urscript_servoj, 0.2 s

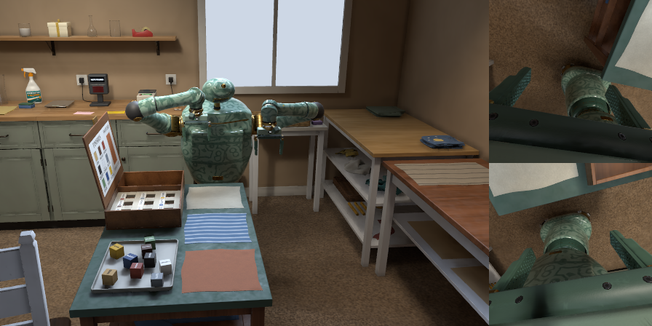R joints 137 33 -73 130 -92 120 -117, 331 -106 223, 0 0 -100, 0 -100 0, 110. L joints 145 57 -101 125 156 -117 106, 432 238 177, 0 0 -100, 0 -100 0, 110. Torso joints 143. Base. Camera 2429 -73 834, -94 9 -33, 9 100 1
servoj([2.3894, 0.5689, -1.2674, 2.2760, -1.6027, 2.1028, -2.0427]) # right
rq_move(0) # right
servoj([2.5253, 1.0030, -1.7547, 2.1806, 2.7221, -2.0477, 1.8573]) # left
rq_move(0) # left
set_torso([0.143])
set_base([0.000, 0.000, 0.0000])

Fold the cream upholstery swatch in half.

servoj([2.3897, 0.5665, -1.2678, 2.2757, -1.6029, 2.1030, -2.0408]) # right
servoj([2.5245, 1.0055, -1.7541, 2.1822, 2.7214, -2.0473, 1.8563]) # left
set_base([0.000, 0.000, -0.0006])
